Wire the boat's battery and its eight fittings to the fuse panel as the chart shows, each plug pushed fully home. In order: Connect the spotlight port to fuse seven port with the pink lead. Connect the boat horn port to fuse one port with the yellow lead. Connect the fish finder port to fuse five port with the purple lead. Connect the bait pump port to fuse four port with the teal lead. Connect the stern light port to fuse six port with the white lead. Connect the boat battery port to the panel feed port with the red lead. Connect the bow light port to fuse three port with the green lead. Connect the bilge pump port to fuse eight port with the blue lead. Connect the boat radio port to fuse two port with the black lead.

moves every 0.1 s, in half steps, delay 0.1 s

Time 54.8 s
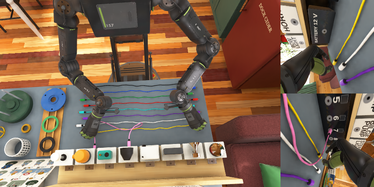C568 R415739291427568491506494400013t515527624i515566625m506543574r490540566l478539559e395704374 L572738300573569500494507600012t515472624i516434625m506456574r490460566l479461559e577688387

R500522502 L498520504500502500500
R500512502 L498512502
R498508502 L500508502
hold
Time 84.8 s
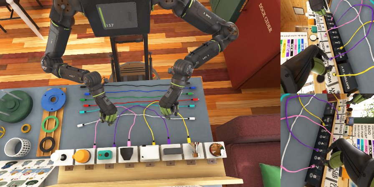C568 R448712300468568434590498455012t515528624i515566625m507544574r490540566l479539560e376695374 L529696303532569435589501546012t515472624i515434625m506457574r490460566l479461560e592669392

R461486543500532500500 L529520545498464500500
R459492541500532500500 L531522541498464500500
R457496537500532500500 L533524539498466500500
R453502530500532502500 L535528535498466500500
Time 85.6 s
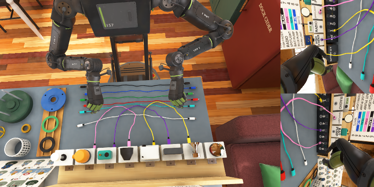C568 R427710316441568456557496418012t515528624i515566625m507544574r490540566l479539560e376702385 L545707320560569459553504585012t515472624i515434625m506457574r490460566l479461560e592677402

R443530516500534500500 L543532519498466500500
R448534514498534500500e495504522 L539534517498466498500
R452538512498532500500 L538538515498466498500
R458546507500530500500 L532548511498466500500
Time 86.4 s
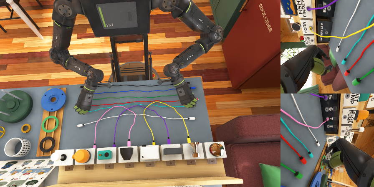C568 R407728321428568487513494401012t515528624i515566625m507544574r490540566l479539560e377706395 L562727326572569492505507600012t515472624i515434625m506457574r490460566l479461560e584689406

R494526500500510500500 L504522500498490498500
R496510502 L502510502
hold
R500498502 L498498502500500500500
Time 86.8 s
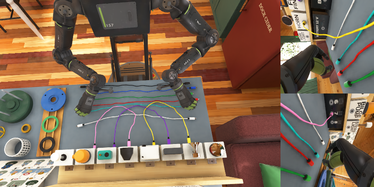C568 R405735321427567492505494400012t515528624i515566625m507544574r490540566l479539560e380708396 L563733326573568498496507600012t515472624i515434625m506457574r490460566l479461560e581692405

hold
hold
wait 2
R500498500
hold
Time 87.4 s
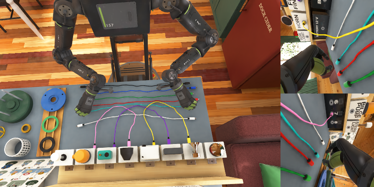C568 R405735321427567492505494400012t515528624i515566625m507544574r490540566l479539560e380708396 L563733326573568498496507600012t515472624i515434625m506457574r490460566l479461560e581692405

hold
hold
R500508502500496500500 L498508502500502500500
R502520504500492500500 L498518504500504500500
R504530506500492500500 L496528506500506500500
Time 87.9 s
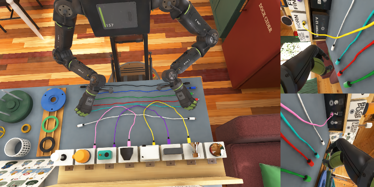C568 R405736321427567491506494400012t515528624i515566625m507544574r490540566l479539560e380708396 L563734326573568498497507600012t515472624i515434625m506457574r490460566l479461560e581692405

R502534504498492500500 L496534504
R500530502 L498530502500502500500
R500522502 L498522502
R500514500 L498514502
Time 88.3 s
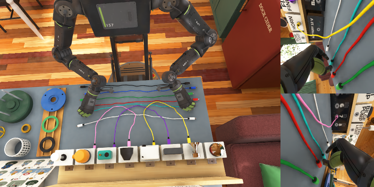C568 R406743321427567487511494401012t515528624i515566625m507544574r490540566l479539560e379708399 L562741327573568496499507600012t515472624i515434625m506457574r490460566l479461560e580694407

R500510500 L500508502
Ri500500501e496496496 L500504502
Rt505500501
Rt505503500i501498500r500500499 Lt502502501
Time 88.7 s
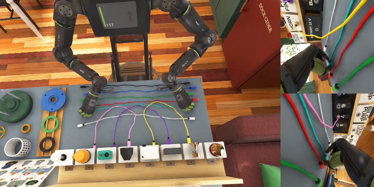C568 R406744321427567487511493401012t511528624i515566625m507544574r490540566l479539560e379708399 L562743327573568495500507600011t513471624i515434625m506457574r490460566l479461560e579694407

R496506502t504508499i501493498m500500497r500500497l500500498 Lt503502501
Rt504507499
R496504502t504504499i501496499m500500497r500500497l500500497 Lt504502501
R498502502t504504499i501497499m500500497r500500497 L502498500t503496501i500505500
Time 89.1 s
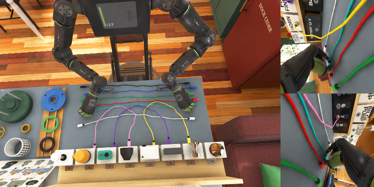C568 R406744321427567487511493401007t512532623i515563625m507544572r490540564l479539558e379708398 L562743327573568495500507600011t513471624i515434625m506457574r490460566l479461560e579694407

Rt504508498i501493498m500500497r500500497l501500498 Li501505500
Rt503510498i501491498m500500497r500500497l501501498 Lt502494500i501506500
Rt503508498m500500497r500500497l501501498
Rt503508498i501492498m500500497l500500498 Lt502492498i500505499m500500499l500500499
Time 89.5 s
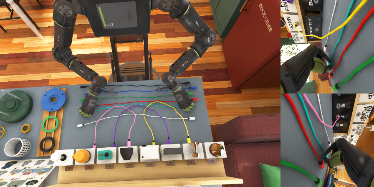C568 R406744321427567487511493401002t513535623i516560624m507544568r490540561l479540556e379708398 L562743327573568496500507600006t513469625i516439626m506457574r490460566l479461560e579694407

Rt503508498i502491497m500500497r500501497l500500498 Lt502489497i501509497m500500497r500500497l500500498
Rm500500497l500500498 Lt503485495i502513495l501500497
Rt503509498l500501498 Lt502491497i501509497m500500497r500500497
Rm500501498r499501499 Lt502494499i501505499m500500497r500500497l501499497
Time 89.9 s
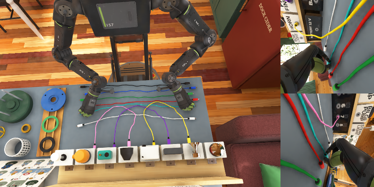C568 R406744321427567487511493401001t513536623i516560624m507544565r490541558l479540553e379708398 L562743327573568496500507600001t513465624i516442625m507456572r490460564l479461558e580694407

R498498502 L498494502m500500497
R500492502i501490497r499501499l500501499 L498488502m500500497r500500497l500500498
R500484506502498498500 L496480504500502500500m500500497r499499498l500499498
R502476512500494500500t501505498i500494498r500501499 L494476510500504500500
